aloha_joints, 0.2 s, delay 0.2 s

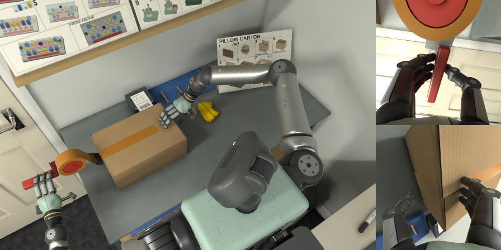R joints 105 31 -123 87 -33 31 66, 606 -54 134, -1 56 -83, -4 83 56, 88, tips 0 -54 145, 23 52 147, 0 52 146, -23 53 147. L joints 11 88 -64 101 55 -1 82, 574 518 183, 99 -10 5, 4 -5 -100, 17, tips 0 19 144, 23 -13 146, 0 -16 146, -23 -18 146. Torso joints 738. Camera -100 259 1258, 49 -27 -83, -48 -88 1
[0.192, 1.528, -1.113, 1.760, 0.959, -0.014, 1.424, 0.13, 0.000, 0.019, 0.144, 0.023, -0.013, 0.146, 0.000, -0.016, 0.146, -0.023, -0.018, 0.146, 1.833, 0.535, -2.145, 1.519, -0.578, 0.545, 1.157, 0.70, 0.000, -0.054, 0.145, 0.023, 0.052, 0.147, 0.000, 0.052, 0.146, -0.023, 0.053, 0.147, 0.738]

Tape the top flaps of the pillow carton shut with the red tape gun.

[0.191, 1.527, -1.113, 1.770, 0.964, -0.020, 1.424, 0.01, 0.000, -0.003, 0.135, 0.023, -0.008, 0.144, 0.000, -0.005, 0.141, -0.023, -0.001, 0.139, 1.833, 0.532, -2.146, 1.519, -0.580, 0.540, 1.158, 0.70, 0.000, -0.054, 0.145, 0.023, 0.050, 0.147, 0.000, 0.052, 0.147, -0.023, 0.052, 0.147, 0.738]
